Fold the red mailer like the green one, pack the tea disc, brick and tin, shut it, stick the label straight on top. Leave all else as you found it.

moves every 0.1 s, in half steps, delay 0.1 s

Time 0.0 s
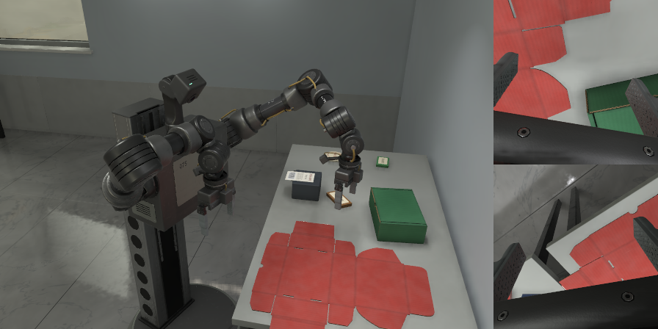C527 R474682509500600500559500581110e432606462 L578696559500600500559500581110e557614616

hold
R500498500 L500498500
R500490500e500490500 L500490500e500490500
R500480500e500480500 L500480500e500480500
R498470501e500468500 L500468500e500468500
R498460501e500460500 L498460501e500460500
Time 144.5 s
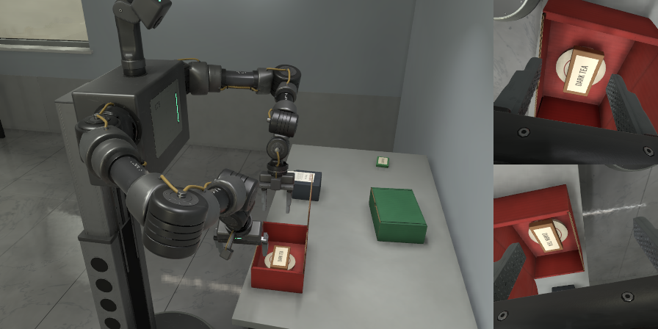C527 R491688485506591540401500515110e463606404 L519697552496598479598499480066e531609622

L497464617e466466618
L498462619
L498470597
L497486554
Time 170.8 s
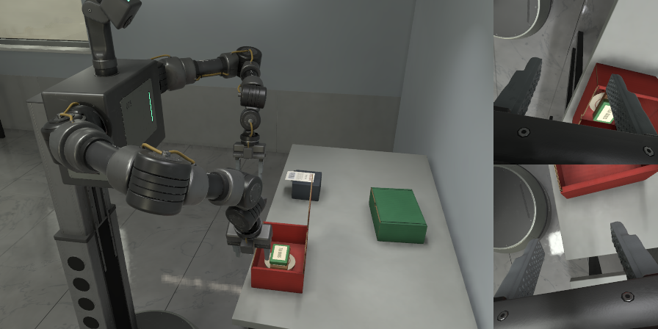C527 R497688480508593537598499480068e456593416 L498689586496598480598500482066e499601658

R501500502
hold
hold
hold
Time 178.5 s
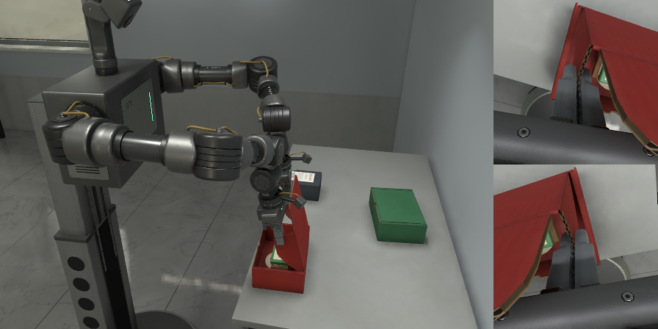C527 R518692498524597495473501404002e480598452 L528692550524597495486498401002e511599608

R466534505488494457500 L466534509494506455522
R481520503494496476500 L484520504496504475500
hold
hold
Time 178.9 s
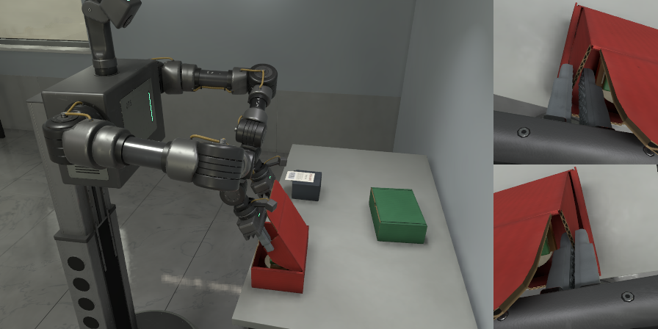C527 R512698499547588490477502403002e480605453 L523697552547587490483498401016e511606608

hold
hold
L490482503
L474452507500502500500e503442485
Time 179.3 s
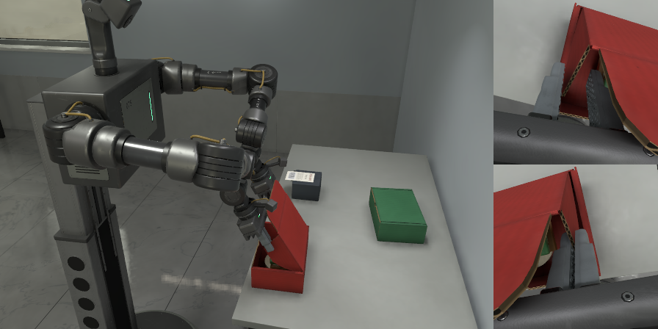C527 R512698499547588490477502403002e480605453 L523698552547588490483498401024e511606608

L472438520498514492500e500424504
L487450539494534480500e500464575
L500472550490544473500e494520637
L508488548488542474500e485548662
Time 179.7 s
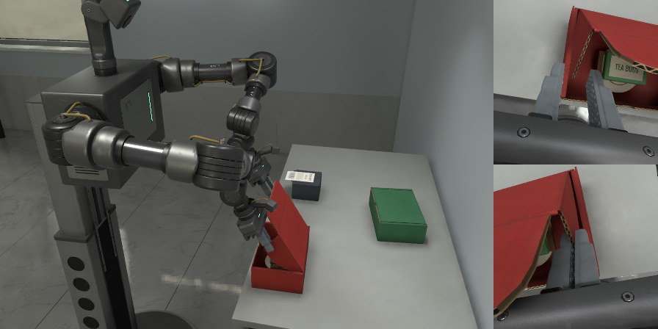C527 R512698498547588490477502403002e480605453 L519688556552583481469497405024e511597611

L510496540490538478500e469560666
L508498532491534480500e450574672
L508498523491536480540e430582669
L509498516490536478540
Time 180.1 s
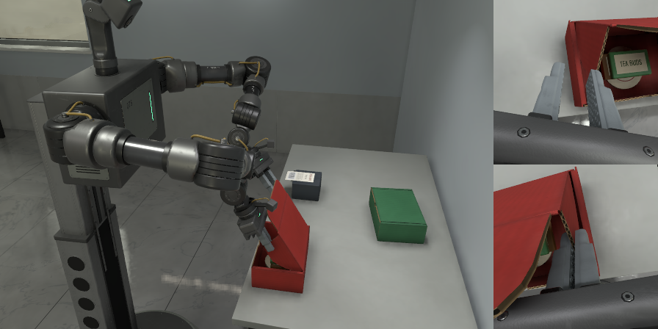C527 R512698499547588490477501403002e480605453 L520687563556574463447498416024e506607642

L513500511489538476540
L513502507488540474540
L516506496485552467540
L515512485482568458540
